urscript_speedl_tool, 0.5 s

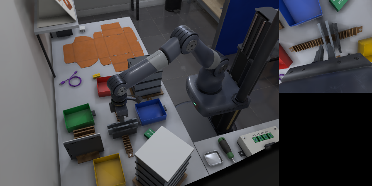R -90 884 612, 1 100 -1, 28 -1 -96, 16. Base. Camera 969, 0 76 66, 100 1 0

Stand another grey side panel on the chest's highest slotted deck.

speedl(in_tool([-0.003, 0.000, 0.019, 0.03, 0.00, -0.01]), a=5)
rq_move(219)
set_base([0.000, 0.000, 0.000])
